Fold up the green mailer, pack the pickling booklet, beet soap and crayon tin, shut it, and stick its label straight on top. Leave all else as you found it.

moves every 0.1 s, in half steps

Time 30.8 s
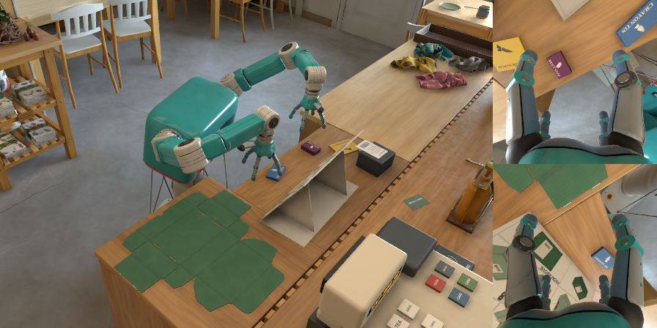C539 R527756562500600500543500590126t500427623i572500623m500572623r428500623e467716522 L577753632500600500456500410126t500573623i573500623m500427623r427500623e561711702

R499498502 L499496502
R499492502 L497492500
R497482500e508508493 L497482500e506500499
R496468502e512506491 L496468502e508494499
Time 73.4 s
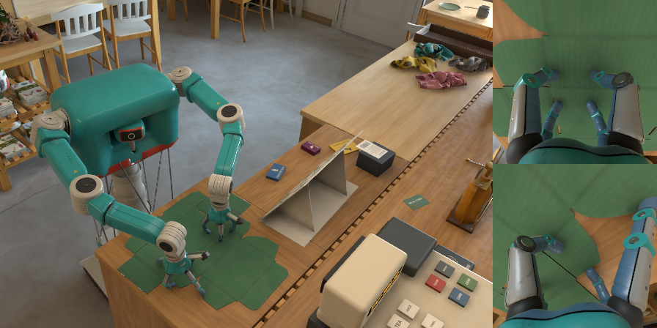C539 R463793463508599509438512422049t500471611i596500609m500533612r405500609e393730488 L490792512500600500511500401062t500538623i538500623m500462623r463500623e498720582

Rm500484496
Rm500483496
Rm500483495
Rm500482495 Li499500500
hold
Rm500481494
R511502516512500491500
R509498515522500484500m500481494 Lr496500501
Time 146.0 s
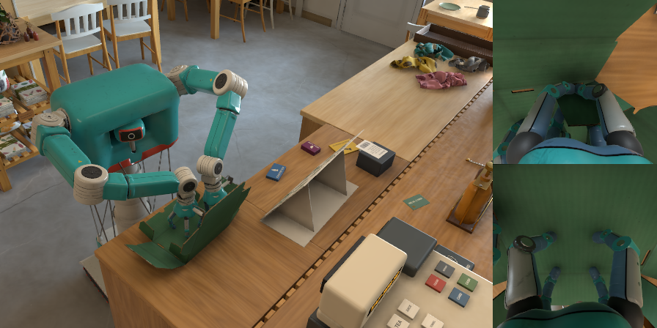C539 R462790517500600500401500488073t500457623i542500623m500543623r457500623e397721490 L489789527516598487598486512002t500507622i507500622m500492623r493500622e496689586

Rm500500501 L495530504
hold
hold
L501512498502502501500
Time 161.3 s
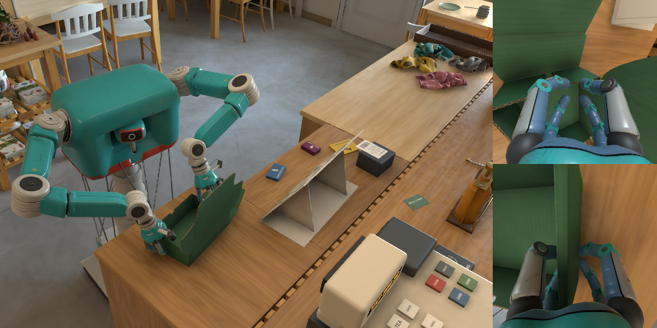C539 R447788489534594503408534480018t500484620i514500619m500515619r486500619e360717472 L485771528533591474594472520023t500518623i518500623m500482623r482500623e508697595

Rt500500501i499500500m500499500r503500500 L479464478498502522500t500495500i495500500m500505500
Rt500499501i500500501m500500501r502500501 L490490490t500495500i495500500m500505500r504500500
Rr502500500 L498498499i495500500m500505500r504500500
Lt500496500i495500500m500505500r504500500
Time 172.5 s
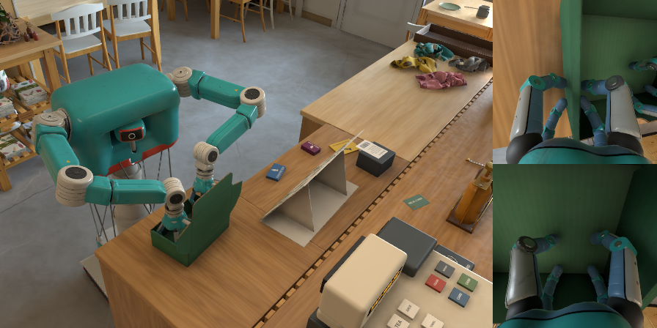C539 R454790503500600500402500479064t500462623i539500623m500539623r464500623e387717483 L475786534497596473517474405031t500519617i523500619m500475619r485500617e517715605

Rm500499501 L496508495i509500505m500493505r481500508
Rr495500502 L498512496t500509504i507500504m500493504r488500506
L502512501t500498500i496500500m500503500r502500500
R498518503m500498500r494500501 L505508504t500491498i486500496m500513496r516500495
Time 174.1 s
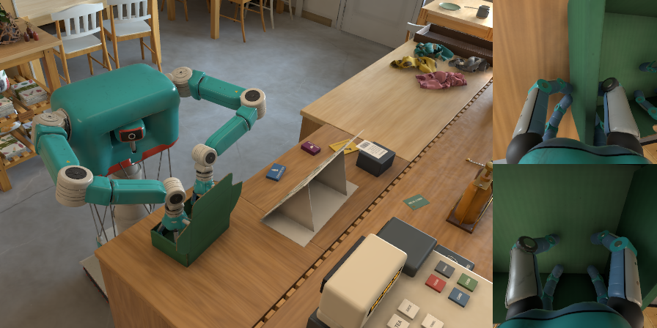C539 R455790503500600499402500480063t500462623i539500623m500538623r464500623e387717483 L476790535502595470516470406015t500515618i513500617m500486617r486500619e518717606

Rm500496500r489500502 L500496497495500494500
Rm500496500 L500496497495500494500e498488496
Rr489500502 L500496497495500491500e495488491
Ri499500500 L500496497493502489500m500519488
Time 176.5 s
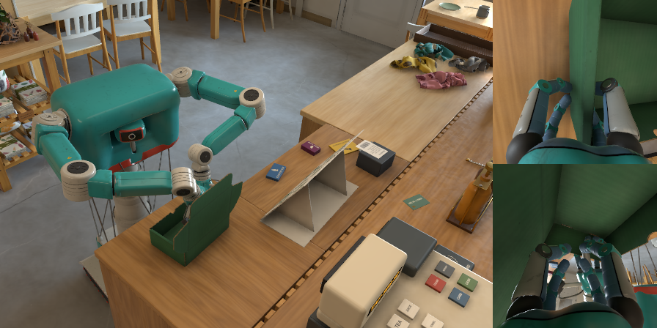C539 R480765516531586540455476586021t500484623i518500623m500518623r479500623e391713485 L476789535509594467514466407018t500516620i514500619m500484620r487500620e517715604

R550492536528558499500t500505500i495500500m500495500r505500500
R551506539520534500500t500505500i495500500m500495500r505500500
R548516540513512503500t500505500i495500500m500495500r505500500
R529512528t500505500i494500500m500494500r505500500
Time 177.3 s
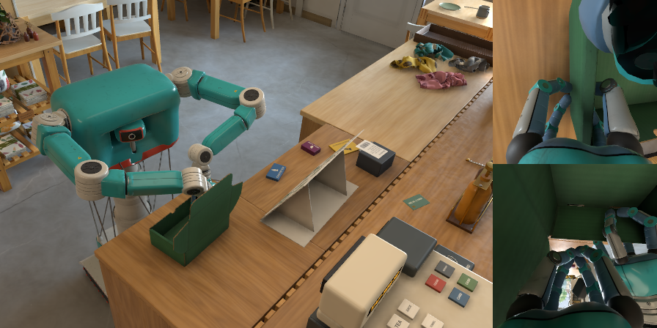C539 R491767525539581544474464589000t500495624i509500625m500507624r489500624e398717491 L476789535509594467514466407018t500515620i514500619m500484620r487500620e517715604

Rt500503499m500495499r506500500 L499500502t500500499i499500500m500502499r504500498
R500506500r506500499 Lt500498499i498500499m500503498r506500497
R501514498500502500500r507500499 L499502502i497500499
R503520500500504500500t500506497i491500495m500492496r506500496 L499504502
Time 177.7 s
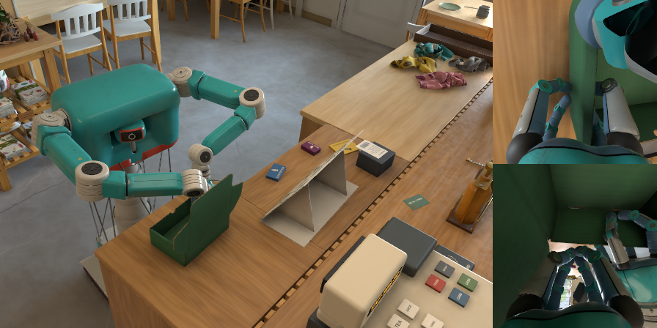C539 R491769525540581544475463590000t500494625i508500625m500507625r491500625e398718491 L476789535509594467514466407018t500515620i514500619m500484619r487500620e517715604

R502518501500504500500r506500496 L499504502m500504499
R502510501i491500496 Li497500499
Ri491500496m500492496r507500497
Rr507500497
hold
Rt500505497i492500496r506500497
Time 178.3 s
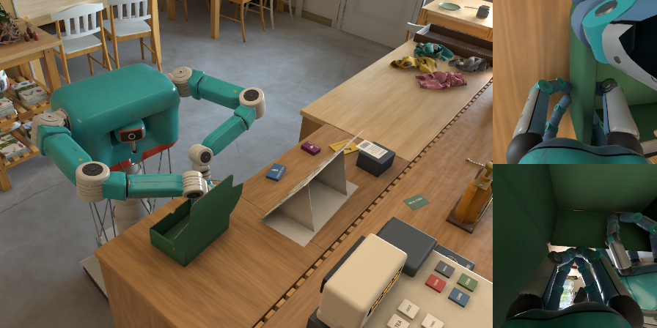C539 R491771525540580544476463590000t500495625i507500625m500506625r491500624e398719491 L476789535508594467514466407018t500515620i514500620m500484620r487500620e517715604

R499506502m500493496
R500510500 Lm499503499
R500516500t500505496m500492495r507500496 Lm499503499
R498520499i493500496 Lm499503499
R498526499499500502500 Lm499503499
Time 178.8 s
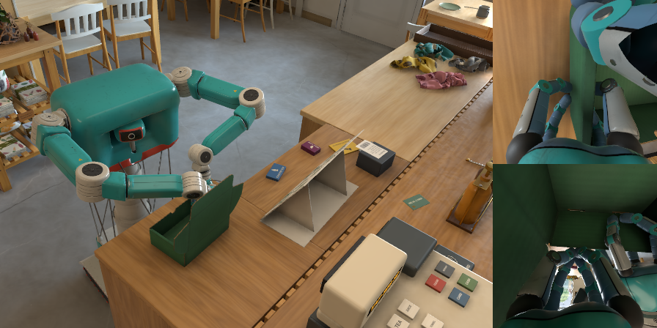C539 R491771525541580544476463590000t500494624i506500624m500506624r492500624e398719491 L476789535509594467514466407018t500515620i514500620m500484620r487500620e517716604

R500530497t500505497m500493496 Lt500498499m499503499r506500497
R500532497t500506497i493500497m500491495r507500496 Lm499502499
R500534497t500510495i488500494m500486492r512500493 Lm499502500
R497536498t500511494i485500492m500483490r515500491 Li498500499m499502500
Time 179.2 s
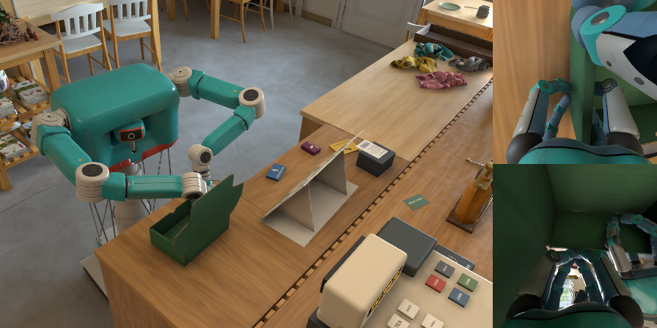C539 R491772525541580544476463590000t500495623i506500623m500507624r492500623e398720491 L476790535509594467514466407018t500516620i514500619m500485619r487500620e517716604

R498538496 Lm499502500
R498540496t500511494 Lm499502500
Ri485500492 Lm499502500
Lm499502500
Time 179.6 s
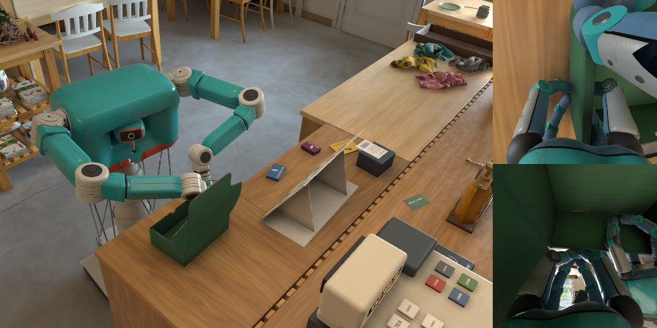C539 R491772525541580544476463590000t500495623i505500623m500506624r492500623e398720491 L476790535509594467514466407018t500516620i514500619m500484620r487500620e517716604

R498542499t500512495i484500492 Lm499502500
Lt500497498m499502499
Rt500511494m500483490 Lm499502499
Ri484500491 Lm499502499
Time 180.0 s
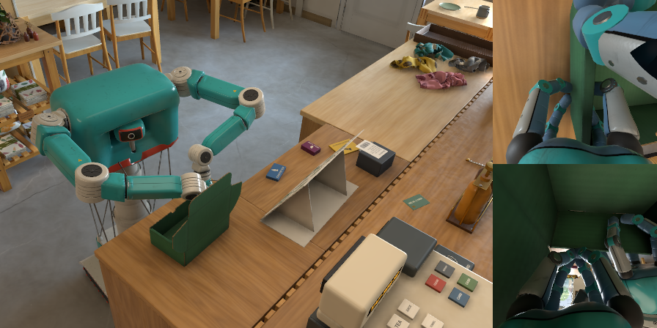C539 R491772525542580544476463590000t500496624i505500623m500506624r492500623e398720491 L476790535509594467514466407018t500515620i514500619m500484620r487500620e517716604

Lm499502499r507500496
Rt500511494 Lm499502499
R498540496t500513493i482500489m500481488r516500490 Lt500498499m499501499r506500497
R500518497t500520486i472500479m500470478r527500480 L499498502t500499500i499500500m499501500r503500499
R500488497t500526480i465500469m500464468r533500471 L499494502t500501500i501500500m500499500r499500500
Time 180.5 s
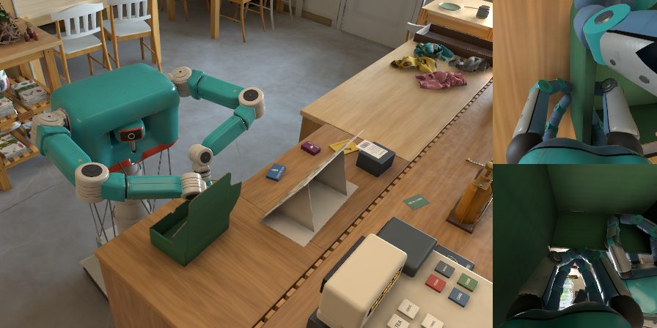C539 R491772525541580544476463590000t500496624i505500623m500506624r493500623e398720491 L476790535509594467514466407018t500516620i514500619m500484620r487500620e517716604

R489460491493496499500t500521484i471500476m500470475r528500477 L499486502t500502500i502500500m500498500r498500500
R472434484486490495500t500507493i487500490m500487490r512500491 L499476502498502499500t500503500i504500500m500497500r497500500
R440438463473478489500t500494499i503500498m500504498r497500499 L498452499498504499500t500504500i505500500m500496500r496500500
R411456441458466483500t500492500i507500500m500507500r494500501 L500428497500506500500t500514502i514500502m500487502r484500501
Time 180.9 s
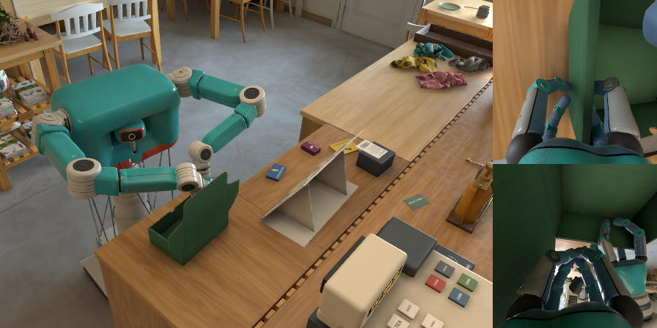C539 R485762520540583538467474591000t500494622i507500623m500506623r492500622e392711486 L476785535508594467513466407024t500519620i517500619m500481620r484500621e517713605

R394468428452458478500i506500500r495500501 L496422489507506501500t500517502i519500503m500482503r479500502
R388466426450456479500 L486428479516506502500t500515502i517500503
R398468426456458479500m500502500 L467458461532502507500i512500502
R416472425463462476500 L450492446547498511500t500504501m500495501
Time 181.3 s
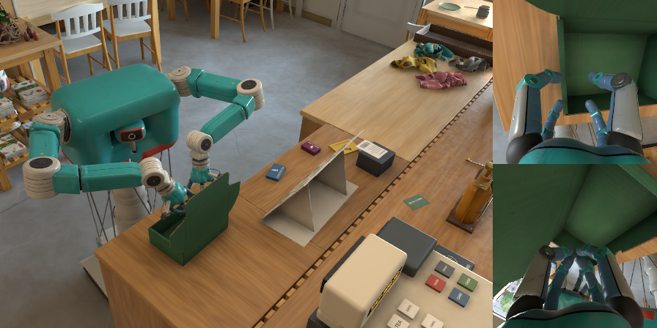C539 R463755503546586521440513579011t500487623i513500623m500512623r488500623e368703476 L473771530505598479510478403057t500536622i534500622m500465623r465500623e513705599

R434476409474462472500 L451528449544496511500
R452476389486458466500 L468564473525498507500
R466472377494456462500 L489584494510498503500
R474474371497456462500e465576493 L500580500
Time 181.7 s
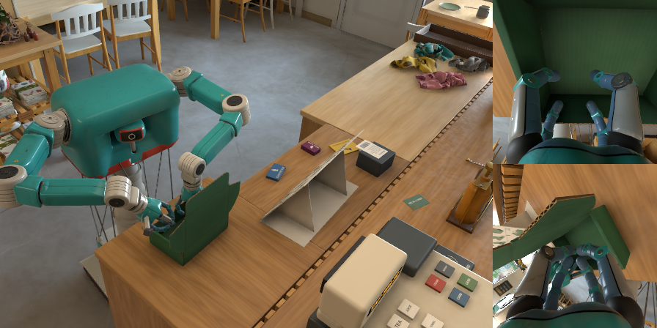C539 R453750480560576526427539556011t500487623i513500623m500512623r487500623e348710472 L466783524499600501512501401061t500537623i537500623m500463624r463500623e502714585

R489480377497460465500 L500564500
R514490397498468473500 L499546502
R543498425498476483500 L499524502
R564512453499484494500 L500520503t500501500m500499500
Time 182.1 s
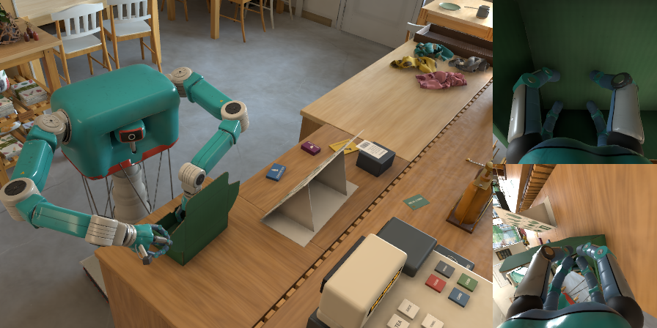C539 R455747458566563541425554538011t500487623i513500623m500512623r487500623e358721472 L466792523499600500513501401061t500537623i537500623m500463623r463500623e501719584

R565522485498490499500 Li501500501r499500501
R552526515497494500500
R530520523 Lr498500501
R513510513500500500500 Lt500502501
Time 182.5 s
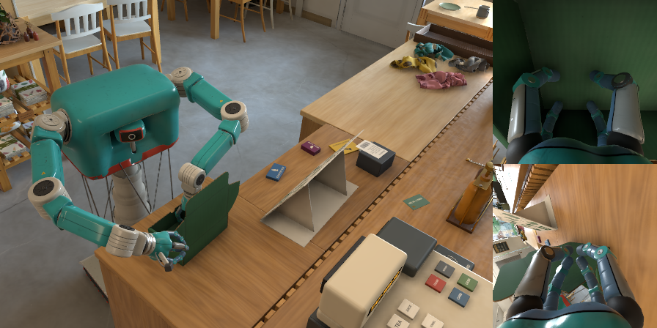C539 R466752459564563544423555533011t500487623i513500623m500512623r487500623e372723476 L466792523499600501513501401061t500537623i537500622m500463623r463500622e501719584

R503502502 Lm500499501
Li502500502
hold
Lr497500502
hold
R500498497 Lt500503501
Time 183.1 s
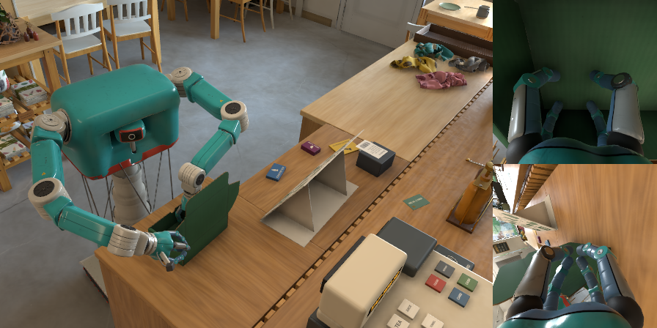C539 R466753460564563544423555533011t500487623i513500623m500512623r487500623e372723476 L466792523499600500513500401061t500537623i537500623m500463623r463500623e501719584

R501498496 Li503500502
hold
Lr496500501
Lm500498501
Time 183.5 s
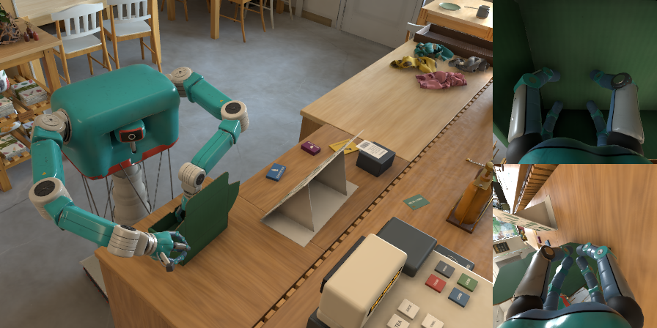C539 R466752459564563544423555533011t500487623i513500623m500512623r487500623e372723476 L466791523499600500513500401062t500538624i537500623m500463623r463500623e501719584

R499500502 Lt500502500
R485496513500502500500 Lr495500501
R469492524501506498500 Li504500501
R460490529501508498500
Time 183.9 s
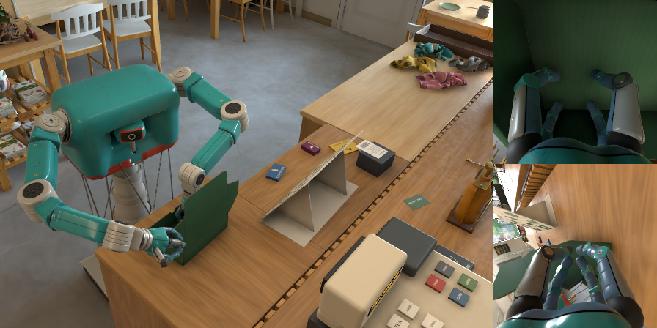C539 R462752462566562542425555536011t500487623i513500623m500512623r487500623e365724474 L466791523500600500513500401063t500539623i537500623m500463623r463500623e501719584

R460494532501508498500
R462500536501508498500 Lr494500502
R467506540501510498500m500501500
R475508546502512501500 L500520503500500500500i505500502
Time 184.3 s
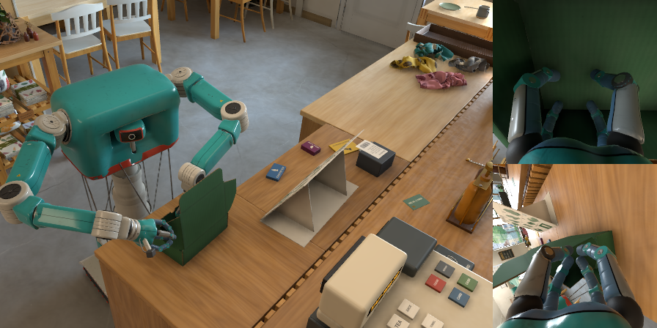C539 R455752470569562537428556541011t500487623i513500623m500512623r489500623e350724471 L466791523499600500512500401063t500539623i537500623m500463623r463500623e501719584

R482510549502512501500 Lt500501500
R494510551500512500500 Lt500500499m500497501
R504510551500514500500r497500501 Lt500499500r493500502
R516510548500518500500r496500501
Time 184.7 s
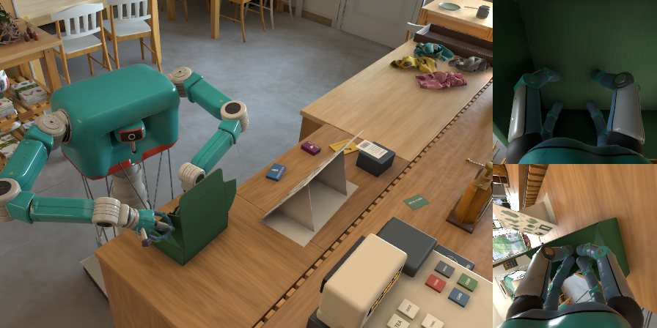C539 R453754480573562530433555549012t500487623i513500623m500513623r490500622e343721471 L466791523500600500512500401063t500539623i537500623m500463623r463500623e501719584

R524512544499524502500r495500502
R531514539499528502500r495500502 Li506500501
R537514534500530500500r495500502 Lr492500502
R543516526500530500500r495500502
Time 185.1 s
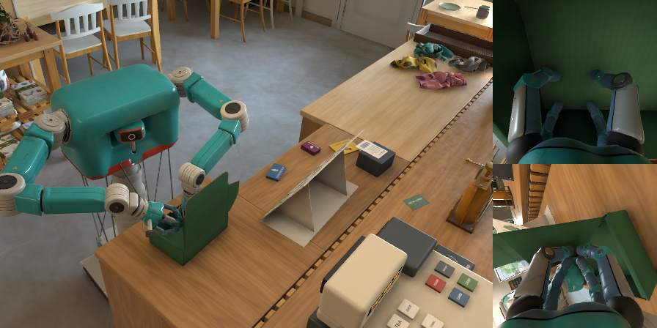C539 R460757488577562515444555561011t500488623i513500623m500513623r486500624e346716471 L466791523499600500513500401062t500538623i537500623m500463623r463500623e501719584

R547516518500532500500r499500500
R546510506500530500500r501500499e549506502
R544504496498526499500t500498501r502500499e548510504 Lr491500502
R537500488498518499500 Li507500502
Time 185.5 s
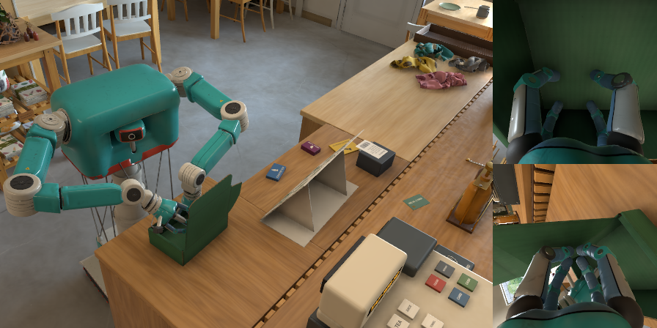C539 R469759490579562499457556571010t500489622i513500623m500513623r486500623e356717472 L466791523499600500513500401062t500538623i537500623m500463623r463500623e501719584

R532502484501510498500t500497501r501500500 Lr491500501
R527504481r501500500 Lm500496501r490500501
R523506483500502500500t500496502
R516506489t500495502
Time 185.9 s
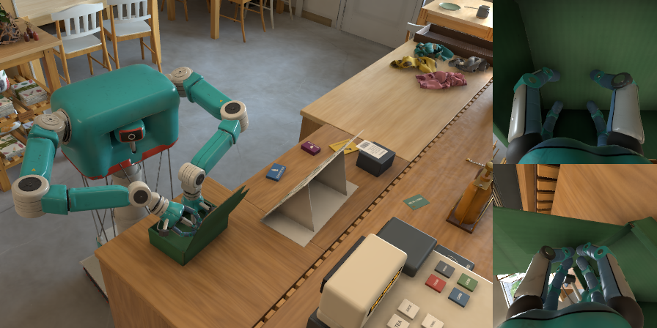C539 R474760486579561497460556572009t500490622i513500623m500513623r487500623e361718473 L466791523500600500513500401062t500538623i537500623m500463623r463500623e501719584

R505500496t500494503
R488482506500496500500
R469462514500492500500t500493503
R449462516500490500500t500494503 Li508500502
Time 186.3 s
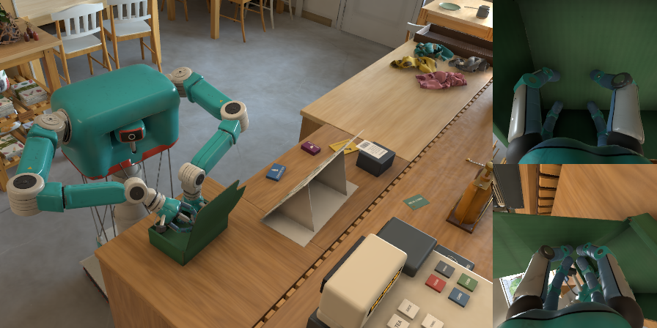C539 R470755488579561499457556571014t500486624i513500623m500513623r487500623e359716472 L466791523500600500513500401062t500538623i537500623m500463623r462500623e501719584

R435474515502488501500e440468496
R431480505502488501500 Lt500499500
R432476490500488500500t500499500
R435476483500488500500t500501500
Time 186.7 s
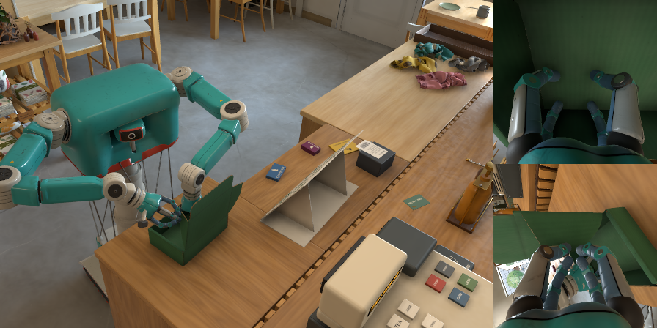C539 R455750488579562506451556567016t500483625i513500623m500513623r487500623e344710472 L466791523500600500513501401062t500538623i537500623m500463623r462500623e500718584

R443474482500490500500t500503499
R466482489t500504498 Li509500502m500495501r491500502
R488492496502498501500
Li509500501
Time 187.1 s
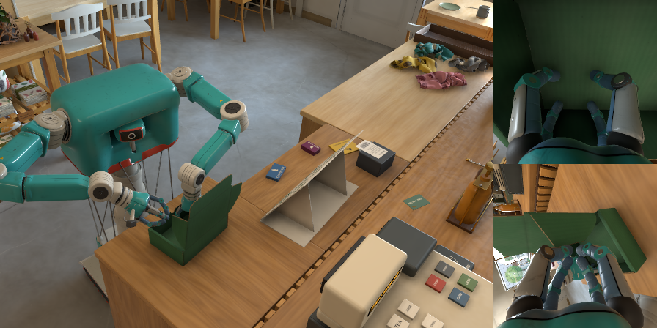C539 R449748486578562509449556565012t500487623i513500623m500513623r487500623e336707473 L466791523499600500513500401061t500537623i537500623m500463623r462500623e501718584

hold
R501500498
Li509500501
R500500500499498502500t500496500i504500500m500504500r496500500 L502518504t500496500i502500502m500501501r498500502
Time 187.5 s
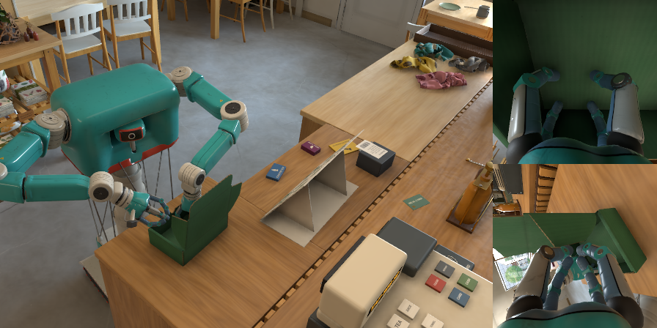C539 R449748486578562509448556565012t500487623i513500623m500513623r487500623e336707473 L466791523499600500513500401061t500537623i538500623m500462623r462500623e501718584

R498508509492488514500t500488500i512500500m500512500r488500500 L502496504t500488500i490500501m500511501r510500501
R494516521480474530500t500480500i520500500m500520500r480500500 L502468504t500488500i489500500m500512500r512500500
R492522537469460547500t500479500i522500500m500522500r478500500 L500438503t500487500i487500499m500514499r514500499
R488528549462450559500 L499420504t500487500i486500499m500514499r515500499
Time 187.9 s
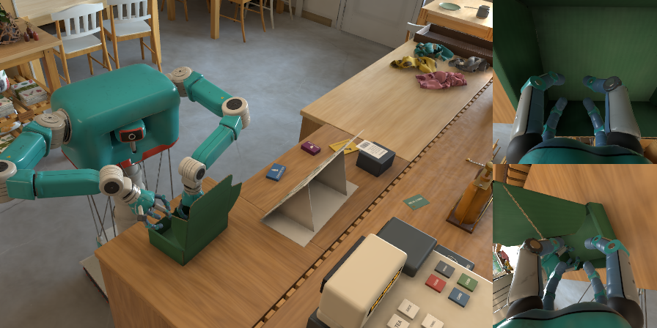C539 R447752492558581511423549542051t500467623i532500623m500531623r468500623e343705472 L466783524499600500513501401035t500523623i527500623m500474623r473500624e502715585

R494540551460446565500e617468509 L502420507496498502500t500488500i487500500m500513500r513500500
R506554548464444566500m500504500e634474520 L510424513488492506500t500494500i488500500m500511500r512500500
R524572544473448560500e648502531 L524426531472482514500t500496500i494500500m500506500r506500500
R537586537481454554500 L536428548456474521500t500496498i494500497m500506497r506500497
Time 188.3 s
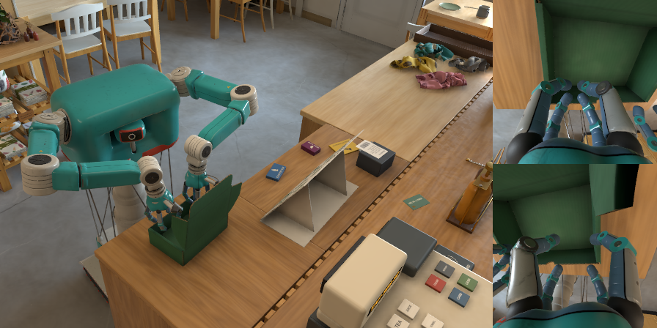C539 R449767501512599503401512498061t500463623i538500623m500537623r462500623e370701477 L470767528493599485522487403015t500514624i515500624m500486624r485500624e509706594

R529594525489470537500 L546432558446468524500t500486493i483500490m500518490r518500490
R513594513495486516500 L550434559444466527500t500499500i498500500m500501500r502500500
R500582503 L556440548448474525500r498500502e552502652
R499570502 L569450535456480521500e533508637
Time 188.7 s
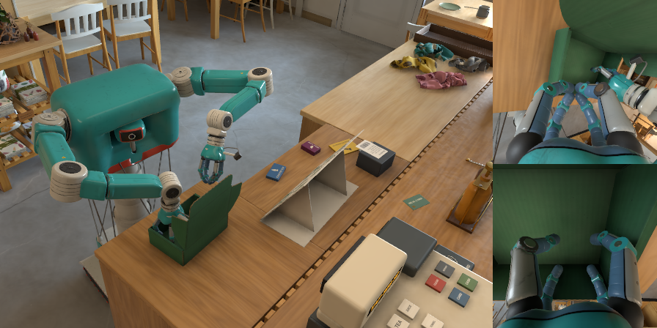C539 R452786503500600500401500487061t500463623i538500623m500537623r462500623e385711482 L481754538484583446547458422009t500511623i511500622m500489622r489500622e524704626

R502552501 L585462518464488517500e519514613
R499536502500500500500 L593472504468496516500t500501500e509516590
R499518502 L595474495473500512500e504520566
R497518500 L593482488477500510500e503528542
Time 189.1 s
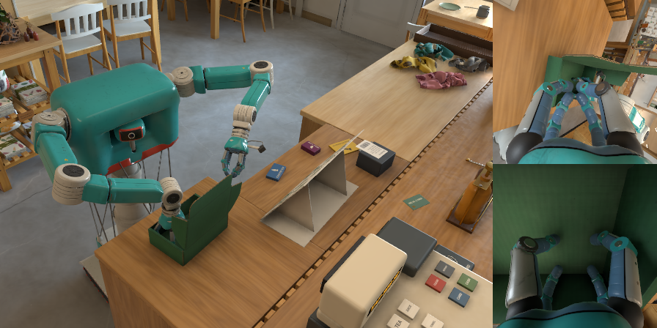C539 R452790503500600500401500487062t500463623i538500622m500538623r462500622e386715482 L500747538479567428554447435012t500512623i512500623m500488623r488500623e526708646

Ri500500501r500500501 L581494474484502508500e503530510
Rt500499501m500500501 L566504460492504504500e504526475
L545512449499506502500e502530451
L530518445500508500500e500532447
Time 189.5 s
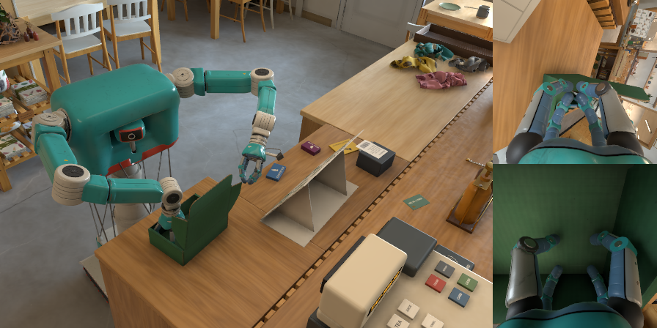C539 R452790503500600500401500487062t500463623i538500623m500538623r462500622e386715482 L513749530475562426554445436012t500513623i512500623m500488623r488500623e527714643

L505522451500506500500
Ri500500501r500500501 L483522459500504500500
Rm500500501 L481514475
L493504489
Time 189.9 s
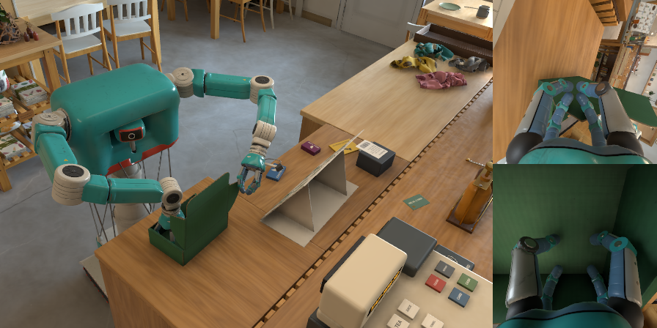C539 R452790503500600500401500487062t500463623i538500623m500538623r462500623e386715482 L511753523472562426552445434012t500513623i512500623m500488623r488500623e527718634

Rr500500501
Ri500500501r500500501
Rr500500502
Rm500500501
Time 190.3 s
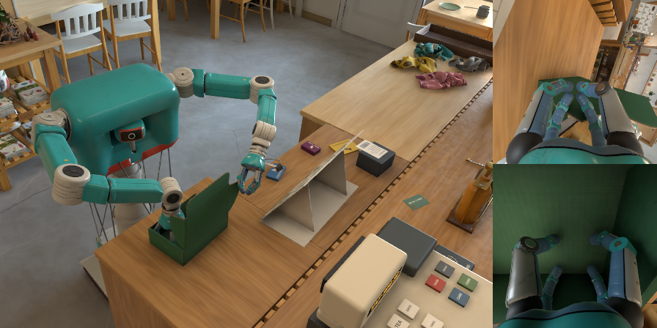C539 R452790503500600500401500487062t500463623i538500623m500538623r462500623e386715482 L511753523473562426552445435012t500513623i512500623m500488623r488500623e527718634

Rt500498500 L501500498
L502502497
hold
Rt500500501
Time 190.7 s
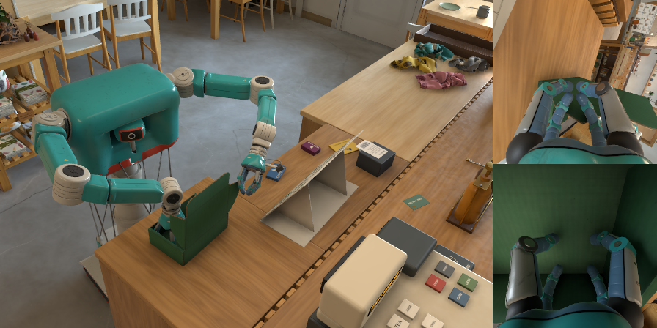C539 R452790503500600500401500487063t500461623i538500623m500538623r462500623e386715482 L512753522473562426552445435012t500513623i512500623m500488623r488500623e527718634

Rt500501500
hold
Rr499500501 L494496505
L477494520498498499500
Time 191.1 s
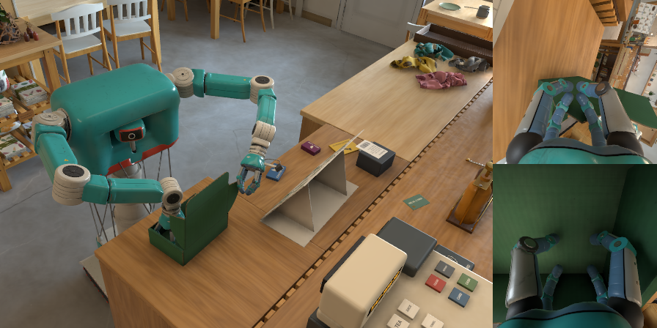C539 R452790503500600500401500487063t500462623i538500623m500538623r462500623e386715482 L510753523473562426552445435012t500513623i512500623m500488623r488500623e527718634

L462496529498494499500
Ri501500501 L457500533498490499500
L454502527500488500500
L448506521500488500500
